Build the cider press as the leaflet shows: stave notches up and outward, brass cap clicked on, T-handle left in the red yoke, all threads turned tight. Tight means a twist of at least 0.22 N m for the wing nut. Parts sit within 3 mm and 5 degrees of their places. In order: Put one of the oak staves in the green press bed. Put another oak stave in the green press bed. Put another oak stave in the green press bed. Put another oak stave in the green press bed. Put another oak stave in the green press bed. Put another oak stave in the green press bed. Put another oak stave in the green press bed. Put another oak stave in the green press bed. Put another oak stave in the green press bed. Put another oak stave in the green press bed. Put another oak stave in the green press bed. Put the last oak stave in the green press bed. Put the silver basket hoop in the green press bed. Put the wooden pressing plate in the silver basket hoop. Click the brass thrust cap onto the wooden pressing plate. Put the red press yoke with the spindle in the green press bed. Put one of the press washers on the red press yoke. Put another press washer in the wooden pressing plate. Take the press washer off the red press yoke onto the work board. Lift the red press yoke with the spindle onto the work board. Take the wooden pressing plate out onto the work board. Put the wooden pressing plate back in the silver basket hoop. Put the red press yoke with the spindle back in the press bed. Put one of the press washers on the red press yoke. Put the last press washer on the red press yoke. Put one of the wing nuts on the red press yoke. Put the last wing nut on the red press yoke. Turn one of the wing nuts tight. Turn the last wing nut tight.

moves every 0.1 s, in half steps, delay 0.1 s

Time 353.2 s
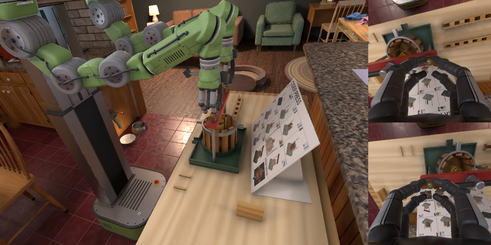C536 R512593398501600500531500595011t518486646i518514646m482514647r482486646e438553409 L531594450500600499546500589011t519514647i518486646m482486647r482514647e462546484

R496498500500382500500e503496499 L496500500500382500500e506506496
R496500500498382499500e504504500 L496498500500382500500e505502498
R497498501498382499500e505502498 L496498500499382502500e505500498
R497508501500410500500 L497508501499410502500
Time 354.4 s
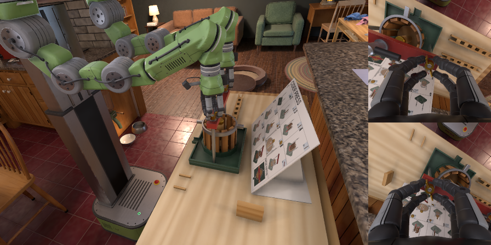C536 R512598398500600500495500600012t518485647i518514646m482514647r482486646e438559409 L531599450500600499511501599013t519514647i518485647m482486647r482515647e463554483

R496498500500618500500 L497498501501618498500i500502500
R496498500500620500500 L496498500501620498500
R496498500500620500500m500498499 L496500500500620500500i500503499
R496498500500618500500 L497500503501620498500e505500498
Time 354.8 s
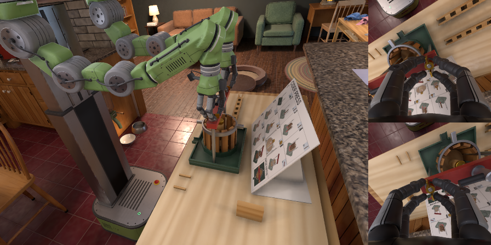C536 R512599398500600500571500571012t518486647i518514646m482516647r482486646e440563408 L531599450500600499581500558013t519514647i518484647m482486647r482515647e464557483

R496500500501618498500m500497499 L497498501501618498500i500503499
R496498498501620498500 L497498501501618498500i500503499r500499500e503496497
R496498498500620500500m500496499 L496498500501620498500
R496498498500620500500 L497498501501620498500i500503499e505502498
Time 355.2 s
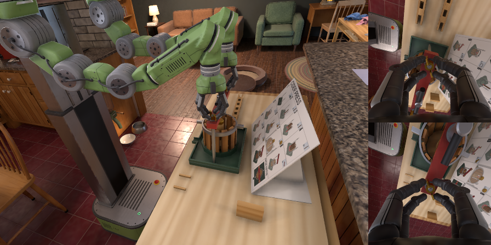C536 R512599399501600500600499495011t518486647i518514646m482516647r482486646e440565408 L531599450500600499598500478012t519514647i518485647m482486647r482514646e464558483

R496498500500618500500 L497498501501618498500
R493486501500588500500m500496499 L497488501500588500500i500503499
R493468501500536500500 L496468500500536500500
R495464502501474498500 L496462500500474500500
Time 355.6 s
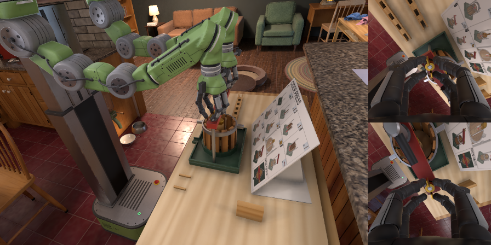C536 R512598398500600500568500426011t518486647i518514646m482515647r482486646e440564408 L532599450500600500555500416011t519514647i518486647m482486647r482515647e465559482

R495476502500422500500 L496476500500422500500
R496492500500392500500m500501500 L495494502500392500500i500499500
R498498499500382500500 L497500501500384500500i500498501
R498500499500382500500 L497500501500382500500
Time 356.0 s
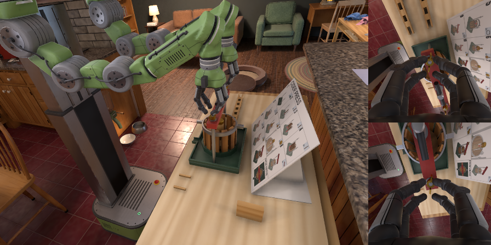C536 R512593398500600500592500460011t518486647i518514646m482512646r482486646e439558409 L531594450500600500584500446009t519514647i518488646m482486647r482514647e464553483

R497498501500382500500 L498498499499382502500
R496498500500382500500m500501500 L497498501499382502500
R496498500498382499500 L497496501500382500500
R496498500498382499500e500490500 L497496501500382500500e500490500
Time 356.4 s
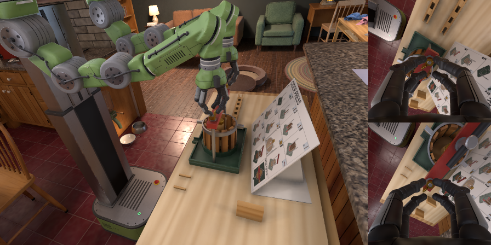C536 R512594398500600500591500541011t518486647i518514646m482513646r482486646e438555409 L531594450500600500597500526011t519514647i518486647m482486647r482514647e463548483

R495498502500382500500e502496501 L496498500500382500500e505502498
R497498501500382500500e505498498 L497500501499382502500e505504498
R498498499500382500500e506498496 L497498501499382502500e505498498
R498498499500384500500e505498498 L497498501500382500500e505500498
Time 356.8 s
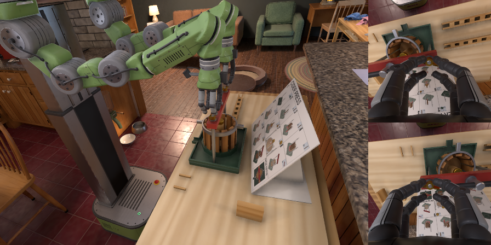C536 R512594398501600500530500595011t518486647i518514646m482514646r482486646e438553409 L531594450500600500546500589011t519514647i518486647m482486647r482514647e463547483

R496498500498384499500e505500498 L496498500500382500500e503498499
R496498500498382499500e502502501 L496498500499382502500e503498499
R496498500498380499500e504500500 L497498501499382502500e505498498
R497508501500410500500 L497510501500410500500
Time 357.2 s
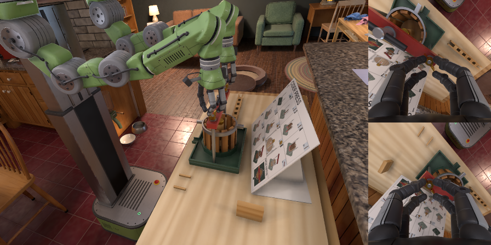C536 R512594398501600500450500587011t518486647i518514646m482514646r482486646e438553409 L531594450500600500465500594011t519514647i518486647m482486647r482514647e462547483

R497526501500460500500 L497528501500460500500
R496532500500522500500 L497532501500522500500
R496520500500574500500 L497518501500574500500
R497504501500606500500 L496502498499606497500
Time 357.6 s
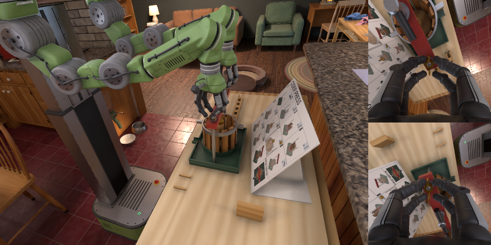C536 R512598398500600500425500566011t518486647i518514646m482514646r482486646e437556409 L531598451500600500437500578011t519514647i518486647m482486647r482514647e462549483

R497500503500618500500 L496500500499618497500
R495498502500620500500 L496500500501620498500
R496498500500620500500 L497498501501620498500
R496498500501618498500 L497498501500620500500
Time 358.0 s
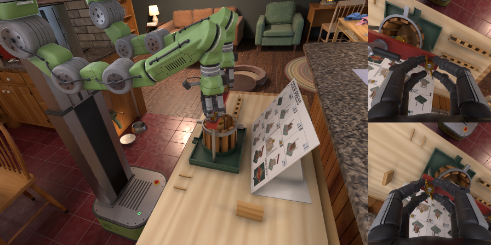C536 R512599398500600500494500600012t518485647i518514646m482514646r482486646e439560409 L531599450500600499511501599012t519514647i518485647m482486647r482515647e463554483

R497498501501618498500 L497498503500618500500i500502499
R496498500500620500500 L495498502501618498500
R496498498502620501500t500502499m500498500 L496498500501620498500i500503499
R496498500500618500500 L497500501501620498500i500503499e506504496
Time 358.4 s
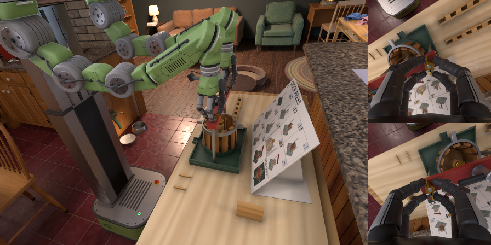C536 R512599398501600500571500571012t518485647i518514646m482516647r482486646e440564409 L531599450500600499581500559013t519514647i518484647m482486647r482515647e464557483

R496498500500620500500t500501499 L497498501501620498500
R496498500500620500500m500496499 L497498501501618498500i500503499e503496499
R496498498501620498500t500499500 L497498501501620498500
R496498498501620498500 L497498501501620498500i500503499e504500500
